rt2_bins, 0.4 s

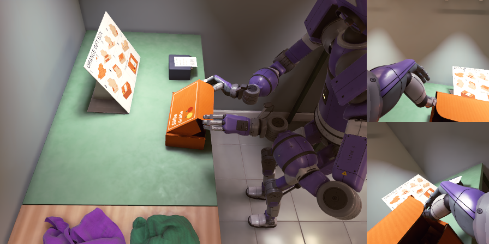R 508 -113 925, 91 35 -24, 39 -90 17, 0, tips 16 37 125, 21 53 126, 4 51 125, -12 46 121. L 467 139 1015, 71 -46 -54, -71 -47 -53, 50, tips 15 -15 124, 21 -79 125, 4 -79 125, -13 -80 122. Base. Camera 565 798 1773, 0 -64 -77, -100 -8 6

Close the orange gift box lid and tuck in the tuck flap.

0 128 128 128 128 128 128 255 128 128 128 128 128 128 128 128 128 128 128 128 131 93 127 173 134 96 123 128 128 128 128 128 128 128 128 128 128 128 128 128 128 128
